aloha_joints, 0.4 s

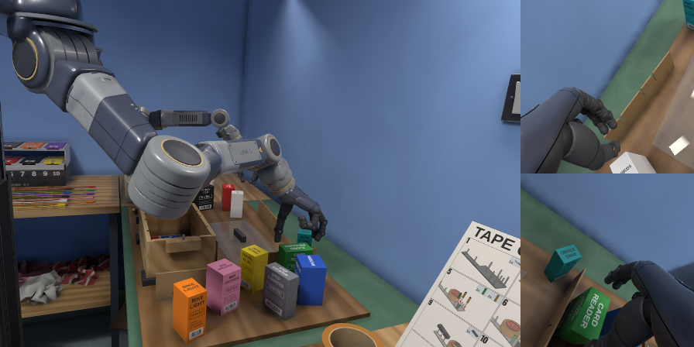R joints 48 60 -90 87 33 -62 50, 580 -209 136, 0 0 -100, 100 -6 0, 86, tips 15 -4 124, 24 97 126, 6 98 125, -10 40 66, -22 39 60. L joints 49 61 -75 73 65 -58 -12, 610 239 165, 0 0 -100, -88 48 0, 15, tips 15 -32 124, 24 -62 126, 7 -62 125, -10 -40 66, -21 -39 60. Torso joints 671. Base. Camera 172 -905 462, 38 90 -22, 92 -38 8
[0.850, 1.067, -1.308, 1.266, 1.131, -1.006, -0.203, 0.16, 0.015, -0.032, 0.124, 0.024, -0.062, 0.126, 0.007, -0.062, 0.125, -0.010, -0.040, 0.066, -0.021, -0.039, 0.060, 0.845, 1.053, -1.569, 1.514, 0.572, -1.082, 0.866, 0.90, 0.015, -0.004, 0.124, 0.024, 0.097, 0.126, 0.006, 0.098, 0.125, -0.010, 0.040, 0.066, -0.022, 0.039, 0.060, 0.671, 0.000, 0.000, 0.000]

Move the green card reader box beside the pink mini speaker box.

[0.849, 1.069, -1.307, 1.266, 1.132, -1.007, -0.203, 0.16, 0.015, -0.032, 0.124, 0.024, -0.062, 0.125, 0.007, -0.062, 0.125, -0.010, -0.040, 0.066, -0.021, -0.040, 0.060, 0.845, 1.033, -1.579, 1.501, 0.552, -1.065, 0.869, 0.90, 0.015, -0.004, 0.124, 0.024, 0.097, 0.125, 0.006, 0.097, 0.125, -0.010, 0.040, 0.065, -0.021, 0.039, 0.060, 0.670, 0.000, 0.000, 0.000]
